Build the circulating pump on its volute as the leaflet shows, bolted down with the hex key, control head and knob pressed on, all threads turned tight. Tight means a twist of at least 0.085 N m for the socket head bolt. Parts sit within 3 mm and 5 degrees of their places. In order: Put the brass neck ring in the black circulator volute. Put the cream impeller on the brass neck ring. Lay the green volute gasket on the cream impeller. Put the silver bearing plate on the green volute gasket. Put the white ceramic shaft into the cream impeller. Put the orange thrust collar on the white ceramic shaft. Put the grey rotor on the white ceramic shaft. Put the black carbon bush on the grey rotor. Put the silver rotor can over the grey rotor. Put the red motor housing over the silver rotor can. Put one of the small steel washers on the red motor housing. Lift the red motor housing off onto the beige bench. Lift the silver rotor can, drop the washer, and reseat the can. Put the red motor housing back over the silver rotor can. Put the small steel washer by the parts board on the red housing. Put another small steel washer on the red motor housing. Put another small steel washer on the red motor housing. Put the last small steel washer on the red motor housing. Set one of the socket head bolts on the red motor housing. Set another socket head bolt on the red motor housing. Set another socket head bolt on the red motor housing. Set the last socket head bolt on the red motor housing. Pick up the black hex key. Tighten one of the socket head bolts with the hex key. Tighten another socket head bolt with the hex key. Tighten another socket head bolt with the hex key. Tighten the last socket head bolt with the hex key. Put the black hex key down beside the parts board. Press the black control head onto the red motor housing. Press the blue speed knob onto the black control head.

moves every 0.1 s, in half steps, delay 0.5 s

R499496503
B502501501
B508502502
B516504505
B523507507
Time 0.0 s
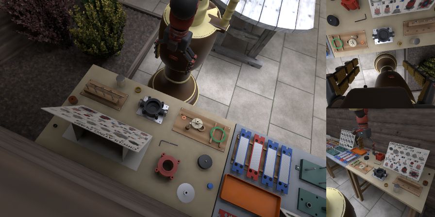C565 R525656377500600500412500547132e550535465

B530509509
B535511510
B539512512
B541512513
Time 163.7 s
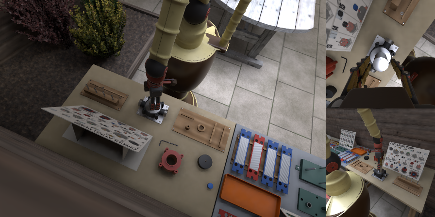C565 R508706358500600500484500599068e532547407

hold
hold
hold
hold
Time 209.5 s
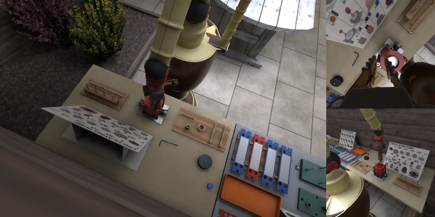C565 R505694347500600500474500596025e534544409

R385530570502528504500
R387538569
R391546567502504504500
R398558563
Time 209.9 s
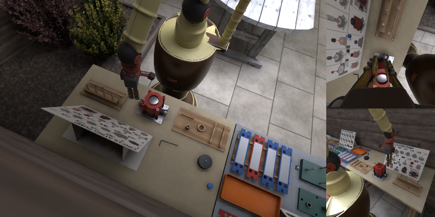C565 R481694361502600499516501599020e524545414

R407568556
R428574544
R455572530
R479556516
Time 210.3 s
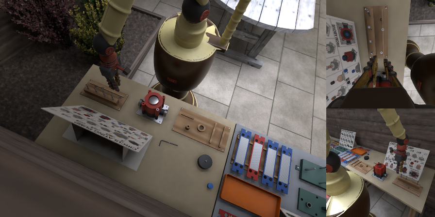C565 R457700375501600499538500592020e510550415

R494536506
R500516500
hold
hold
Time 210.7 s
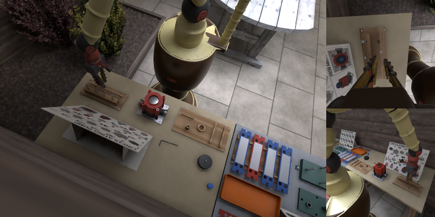C565 R438714386502600499539500592020e493560416

hold
hold
R503498501
R504498500
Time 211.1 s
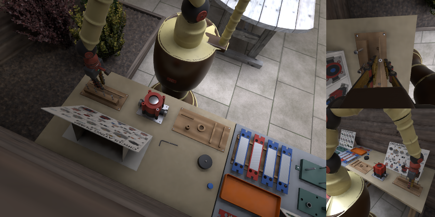C565 R435723388501600500539500592020e487566414

hold
R504496500
hold
hold
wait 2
